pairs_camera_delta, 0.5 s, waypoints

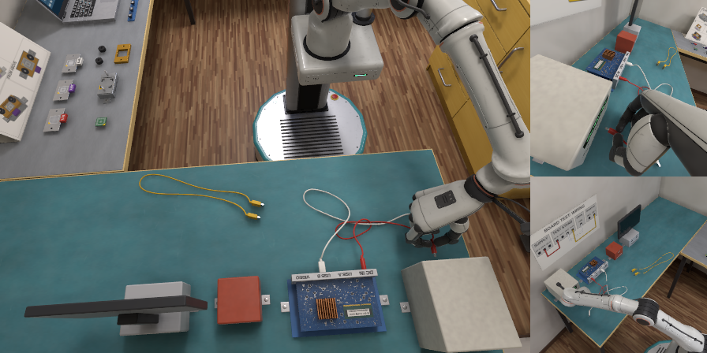R 429 175 778, 27 66 70, -96 12 25, 0, tips 24 54 155, 26 78 157, 9 64 89, -14 61 80, -31 60 72. Base. Camera 841, -4 -43 -90

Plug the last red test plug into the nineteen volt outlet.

position x=+0 y=+15 z=-5 rotation rx=-0.2 ry=-0.3 rz=-1.0 thumb thumb_x=+4 thumb_y=+18 thumb_z=-10 index index_x=+3 index_y=-17 index_z=-10 middle middle_x=+0 middle_y=+0 middle_z=+0 ring ring_x=+0 ring_y=+0 ring_z=+0 little little_x=+0 little_y=+0 little_z=+0 | base forward=+0 left=+0 turn_left=+0.0
